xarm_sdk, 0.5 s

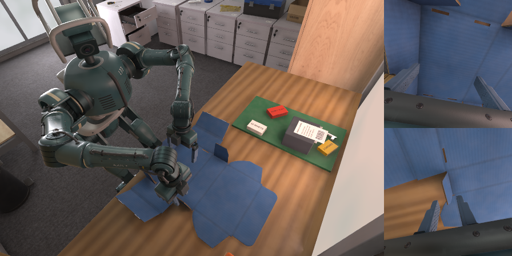R 612 -237 919, 9 5 -99, 10 99 6, 35. L 505 -66 886, 0 -14 -99, 99 -11 1, 110. Base. Camera 840 -462 1587, -39 55 -74, 85 52 -6
right.set_servo_cartesian([612.5, -237.0, 918.7, 176.8, 4.8, 173.9])
right.set_gripper_position(270)
left.set_servo_cartesian([505.2, -66.3, 886.3, 179.1, 8.2, 83.5])
left.set_gripper_position(849)
base.move(0.0, 0.0, 0.0)

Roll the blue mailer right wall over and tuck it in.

right.set_servo_cartesian([618.3, -237.2, 877.8, 179.4, 4.2, 174.0])
right.set_gripper_position(188)
left.set_servo_cartesian([504.8, -66.3, 829.4, 179.1, 8.3, 83.7])
base.move(0.1, -0.1, 0.0)
